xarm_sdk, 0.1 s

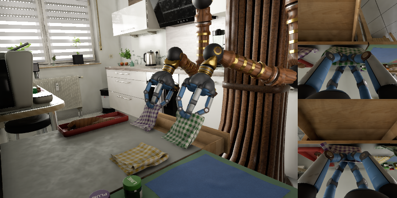R 601 -126 854, 56 0 -83, 59 70 40, 8, tips 0 -15 177, 13 -1 176, -1 13 176, -13 1 176. L 602 99 854, 56 -1 -83, -58 71 -40, 10, tips 0 16 177, 14 1 176, -1 -13 176, -13 -1 176. Base. Camera 1173 630 1100, -58 -79 -22, -80 60 -5
right.set_servo_cartesian([601.0, -125.7, 853.9, 154.0, 23.3, 129.2])
right.set_gripper_position(37)
right.move_thumb(0.0, -15.1, 176.7)
right.move_index(12.8, -1.2, 176.1)
right.move_middle(-1.2, 13.0, 176.2)
right.move_ring(-13.2, 0.6, 175.8)
left.set_servo_cartesian([601.8, 99.4, 854.0, -154.2, 23.3, -129.9])
left.set_gripper_position(42)
left.move_thumb(0.0, 15.8, 176.8)
left.move_index(14.1, 0.8, 176.0)
left.move_middle(-0.9, -13.4, 175.8)
left.move_ring(-12.8, -0.6, 175.6)
base.move(0.0, 0.0, 0.0)

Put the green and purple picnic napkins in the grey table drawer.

right.set_servo_cartesian([595.7, -127.6, 863.0, 157.0, 21.3, 130.4])
right.set_gripper_position(0)
right.move_thumb(0.0, -8.1, 172.7)
right.move_index(1.8, -0.2, 170.1)
right.move_middle(-0.2, 1.9, 170.2)
right.move_ring(-3.2, -0.4, 169.8)
left.set_servo_cartesian([595.8, 97.9, 862.8, -157.0, 21.4, -131.0])
left.set_gripper_position(0)
left.move_thumb(0.0, 13.0, 175.5)
left.move_index(11.1, -0.2, 175.0)
left.move_middle(0.1, -10.4, 174.8)
left.move_ring(-9.8, 0.4, 174.6)
base.move(-0.1, 0.0, 0.0)
